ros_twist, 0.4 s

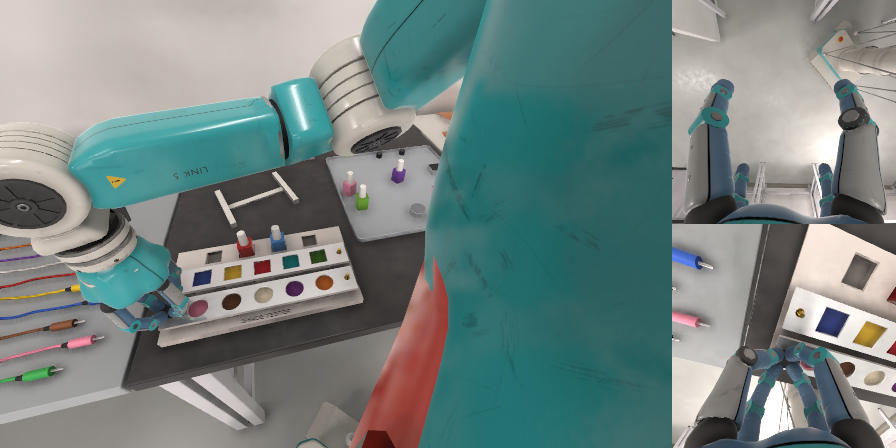R 403 -102 44, 0 -2 -100, -96 -28 1, 8, tips 0 -9 122, 10 0 122, 0 12 122, -11 0 122. L 350 442 526, 0 0 -100, 0 -100 0, 126, tips 0 73 123, 73 0 123, 0 -73 123, -73 0 123. Base. Head -60 45. Camera 117 -70 376, 35 -61 -71, -87 -50 0

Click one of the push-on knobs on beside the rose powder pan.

right_twist: {linear: {x: -0.001, y: 0.001, z: -0.027}, angular: {x: 0.00, y: 0.00, z: 0.00}}
right_gripper: {position: 0.000}
right_thumb: {thumb_x: 0.000, thumb_y: 0.000, thumb_z: 0.000}
right_index: {index_x: 0.000, index_y: 0.000, index_z: 0.000}
right_middle: {middle_x: 0.000, middle_y: 0.000, middle_z: 0.000}
right_ring: {ring_x: 0.000, ring_y: 0.000, ring_z: 0.000}
left_twist: {linear: {x: 0.000, y: 0.000, z: 0.000}, angular: {x: 0.00, y: 0.00, z: 0.00}}
left_gripper: {position: 0.126}
left_thumb: {thumb_x: 0.000, thumb_y: 0.000, thumb_z: 0.000}
left_index: {index_x: 0.000, index_y: 0.000, index_z: 0.000}
left_middle: {middle_x: 0.000, middle_y: 0.000, middle_z: 0.000}
left_ring: {ring_x: 0.000, ring_y: 0.000, ring_z: 0.000}
cmd_vel: {linear: {x: 0.000, y: 0.000}, angular: {z: 0.000}}
head: {pan: 0.00, tilt: 0.00}
